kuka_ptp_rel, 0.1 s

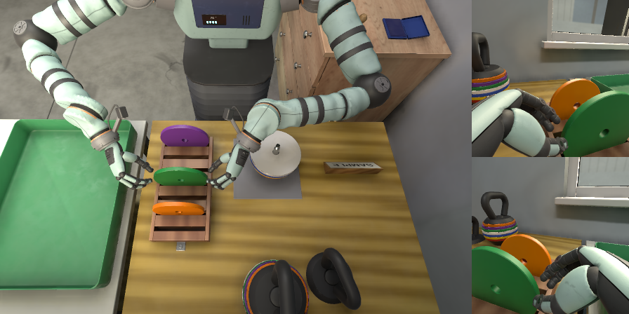R joints 38 74 -34 115 74 -35 76, 541 -205 103, 8 70 -71, 100 -6 6, 18, tips 12 24 104, 20 54 105, 5 54 105. L joints 69 43 -65 111 37 -57 132, 540 -41 101, 9 -74 -67, -100 -7 -6, 18, tips 12 -24 104, 20 -55 105, 5 -54 105. Torso joints 179. Base. Camera 773 9 715, -42 2 -91, 0 100 2

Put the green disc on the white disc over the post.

R: PTP_REL {A1 -0.43, A2 -1.64, A3 -0.05, A4 0.04, A5 -2.48, A6 -0.48, A7 1.18}
R: GRIP(18.1)
L: PTP_REL {A1 -0.38, A2 -1.40, A3 -0.16, A4 -1.08, A5 -0.96, A6 -0.05, A7 0.04}
L: GRIP(18.2)
